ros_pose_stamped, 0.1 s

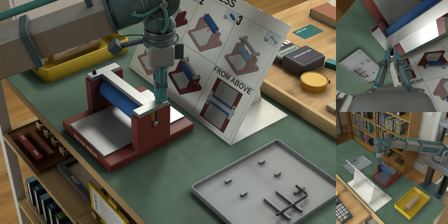R 670 -319 146, 0 0 -100, 51 86 0, 8. Base. Camera 70 -1090 832, 50 62 -60, 78 -62 0
pose: {position: {x: 0.6701, y: -0.3191, z: 0.1463}, orientation: {x: 0.267, y: 0.964, z: -0.002, w: 0.002}}
gripper: {position: 0.0078}
base: {forward: 0.0000, left: 0.0000, turn_left: 0.000}

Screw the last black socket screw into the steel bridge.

pose: {position: {x: 0.6679, y: -0.3184, z: 0.1463}, orientation: {x: 0.563, y: 0.827, z: -0.001, w: -0.002}}
gripper: {position: 0.0000}
base: {forward: 0.0001, left: 0.0000, turn_left: 0.000}
